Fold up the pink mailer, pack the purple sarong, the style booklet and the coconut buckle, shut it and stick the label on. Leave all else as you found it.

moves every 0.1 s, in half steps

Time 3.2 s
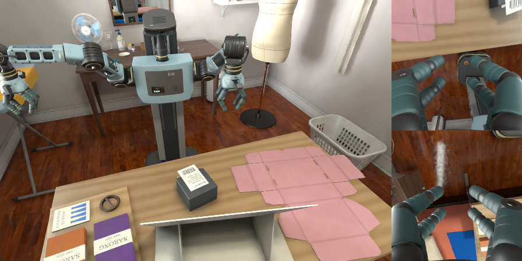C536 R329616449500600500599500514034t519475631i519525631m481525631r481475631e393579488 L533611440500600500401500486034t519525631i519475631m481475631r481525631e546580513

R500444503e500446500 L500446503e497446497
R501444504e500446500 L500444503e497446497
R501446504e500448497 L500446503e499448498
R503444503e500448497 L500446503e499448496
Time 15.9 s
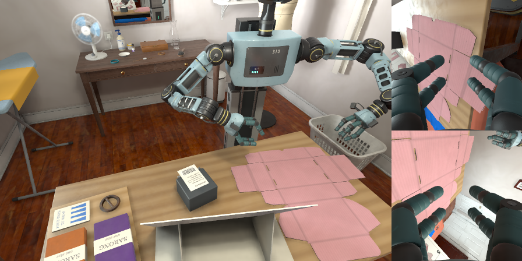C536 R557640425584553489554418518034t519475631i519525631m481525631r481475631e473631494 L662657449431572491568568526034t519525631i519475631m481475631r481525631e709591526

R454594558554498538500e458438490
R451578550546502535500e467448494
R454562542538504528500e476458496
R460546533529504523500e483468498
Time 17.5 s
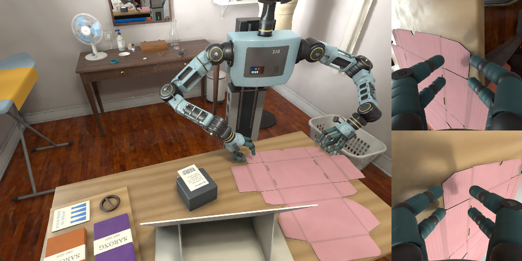C536 R557677440564576509576435509034t519475631i519525631m481525631r481475631e471628493 L650677452436576493576565509034t519525631i519475631m481475631r481525631e705612527

L493524504
hold
Rt500499501
Rr500497501 L498502501r500502500
R501502502
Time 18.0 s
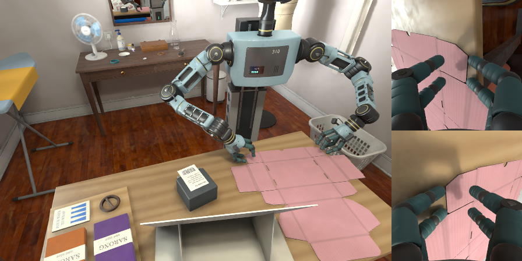C536 R557678440563577508576436510031t519477630i519525631m481525631r481477631e472629493 L649678452436577492576564509032t519523631i519475631m481475631r481523631e704614526

R505502503t500497502r500496501 L493502501t500503501r500503501
R514502504 L487502500
R521502504t500496501r500495501 L479502499t500504501r500504501
R527502504 L475502497
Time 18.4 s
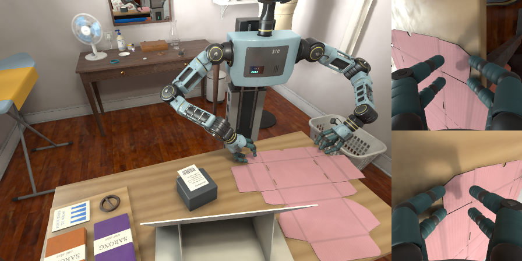C536 R559678441563577508577436510032t519477631i519525631m481525631r481476631e473629493 L647678452437577492576564509032t519524631i519475631m481475631r481524631e704615526

R524492504t500495501r500495501 L476492499
R521474504 L479474499r500504501e505488493
R522458505 L479458499t500502500
R524446504t500501500i500498500m500498500 L475446497i500502500m500502500r500499500
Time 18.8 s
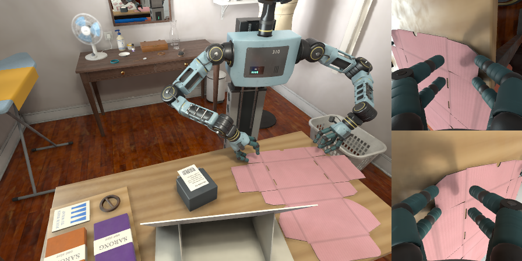C536 R562674441562578508577437510041t519467632i519525631m481525631r481467632e474630491 L645674451437578492577563510041t519533632i519475631m481475631r481533632e705613525

R529442507t500510498i500492498m500492498r500512498 L469440500t500490498i500508498m500508498r500488498
R538446508t500513497i500491498m500491498r500515497 L459444500t500488498i500509498m500509498r500485497
R549452509 L452452498
R559460512r500514498 L443462497t500489498r500486497
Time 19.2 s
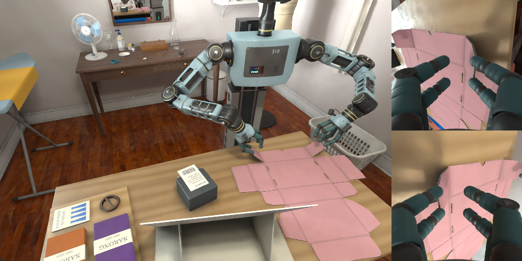C536 R566664441562578507578438510024t518477630i519517629m481517629r481477630e475629488 L640664450438578492578562509024t518523630i519483629m481483629r481523630e706610524

R535480508501502492500t500508499i500496499m500496499r500511498 L466480499499498508500t500493499i500504499m500504499r500489498
R484500503498506488500t500504500i500496499m500496499r500508499 L515500506494494512500t500496500i500504499m500504499r500491499
R440522502495512484500t500502500i500495498m500495498r500507499 L558520517490488516500t500497500i500505498m500505498r500493499
R421540508489516478500t500491503i500510502m500510502r500491503 L570538528485484520500t500508503i500489502m500489502r500509503
